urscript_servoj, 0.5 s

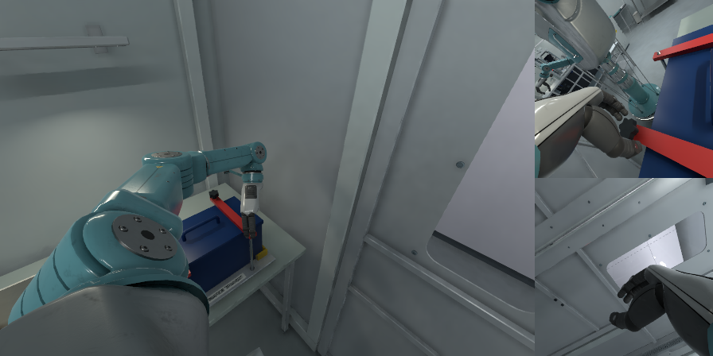R joints -12 30 23 131 15 -57 5, 433 -444 1026, 43 -31 -85, 89 -2 46, 30, tips 15 24 124, 21 69 125, 4 69 125. L joints 48 71 -52 58 107 -104 -136, 328 539 948, 0 0 -100, 50 87 0, 53, tips 15 -13 124, 21 -80 125, 4 -80 125. Torso joints 383. Base. Head 57 33. Camera 93 75 1460, 46 70 -54, 84 -54 0
servoj([-0.2152, 0.5215, 0.3965, 2.2923, 0.2705, -0.9898, 0.0921]) # right
rq_move(176) # right
set_thumb([0.015, 0.024, 0.124]) # right
set_index([0.021, 0.069, 0.125]) # right
set_middle([0.004, 0.069, 0.125]) # right
servoj([0.8336, 1.2396, -0.9070, 1.0208, 1.8679, -1.8221, -2.3738]) # left
rq_move(115) # left
set_thumb([0.015, -0.013, 0.124]) # left
set_index([0.021, -0.080, 0.125]) # left
set_middle([0.004, -0.080, 0.125]) # left
set_torso([0.383])
set_base([0.000, 0.000, 0.0000])
set_head([0.9954, 0.5750])

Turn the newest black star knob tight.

servoj([-0.2156, 0.5212, 0.3965, 2.2937, 0.2693, -0.9908, 0.0924]) # right
set_middle([0.005, 0.068, 0.125]) # right
servoj([0.7401, 1.3059, -0.8630, 1.0586, 2.0041, -1.6891, -2.1911]) # left
rq_move(156) # left
set_thumb([0.015, -0.021, 0.124]) # left
set_index([0.021, -0.071, 0.125]) # left
set_middle([0.004, -0.071, 0.125]) # left
set_base([0.000, 0.000, -0.0002])
